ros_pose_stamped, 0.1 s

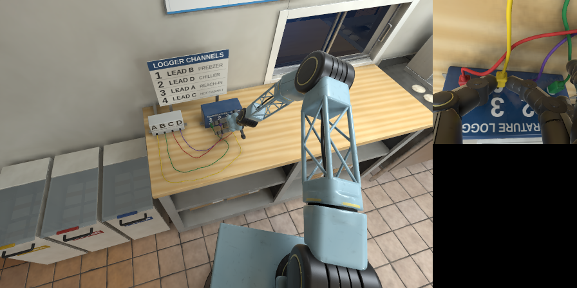R 859 280 57, 48 36 -80, -55 83 5, 10, tips 0 -23 175, 30 92 177, 0 11 178, -30 92 178. Camera 12 216 1041, 57 10 -82, 17 -99 0
pose: {position: {x: 0.8585, y: 0.2803, z: 0.0566}, orientation: {x: -0.267, y: 0.909, z: 0.112, w: 0.298}}
gripper: {position: 0.0099}
thumb: {thumb_x: 0.0000, thumb_y: -0.0227, thumb_z: 0.1755}
index: {index_x: 0.0303, index_y: 0.0924, index_z: 0.1772}
middle: {middle_x: 0.0000, middle_y: 0.0105, middle_z: 0.1784}
ring: {ring_x: -0.0303, ring_y: 0.0922, ring_z: 0.1775}

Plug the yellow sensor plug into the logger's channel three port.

pose: {position: {x: 0.8633, y: 0.2831, z: 0.0554}, orientation: {x: -0.255, y: 0.913, z: 0.108, w: 0.300}}
gripper: {position: 0.0000}
thumb: {thumb_x: 0.0000, thumb_y: -0.0057, thumb_z: 0.1695}
index: {index_x: 0.0303, index_y: 0.0935, index_z: 0.1762}
middle: {middle_x: 0.0000, middle_y: -0.0165, middle_z: 0.1644}
ring: {ring_x: -0.0303, ring_y: 0.0935, ring_z: 0.1764}
